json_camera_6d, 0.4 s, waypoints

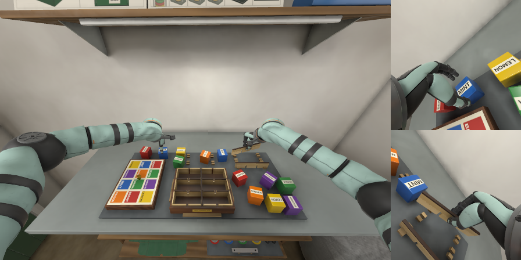R 257 87 660, 1 80 60, -16 -59 79, 2, tips 12 30 104, 20 43 106, 5 46 104. L -175 89 686, 1 83 56, 20 55 -81, 57, tips 12 -4 105, 20 -75 105, 5 -74 105. Base. Camera 540, -1 -83 -56
{"right": {"position": [0.257, 0.087, 0.660], "rotation": [-0.987, 0.101, -0.124, -0.159, -0.587, 0.793], "gripper": 0.002, "thumb": [0.012, 0.030, 0.104], "index": [0.020, 0.043, 0.106], "middle": [0.005, 0.046, 0.104]}, "left": {"position": [-0.175, 0.089, 0.686], "rotation": [0.981, -0.117, 0.156, 0.195, 0.549, -0.813], "gripper": 0.057, "thumb": [0.012, -0.004, 0.105], "index": [0.020, -0.075, 0.105], "middle": [0.005, -0.074, 0.105]}, "base": [0.000, 0.000, 0.000]}

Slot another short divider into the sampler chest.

{"right": {"position": [0.187, 0.121, 0.597], "rotation": [-0.762, 0.368, -0.533, -0.648, -0.451, 0.614], "gripper": 0.000, "thumb": [0.013, 0.035, 0.103], "index": [0.020, 0.043, 0.105], "middle": [0.005, 0.045, 0.104]}, "left": {"position": [-0.175, 0.089, 0.686], "rotation": [0.983, -0.111, 0.149, 0.185, 0.555, -0.811], "gripper": 0.057, "thumb": [0.012, -0.004, 0.105], "index": [0.020, -0.075, 0.105], "middle": [0.005, -0.074, 0.105]}, "base": [0.000, 0.000, 0.000]}
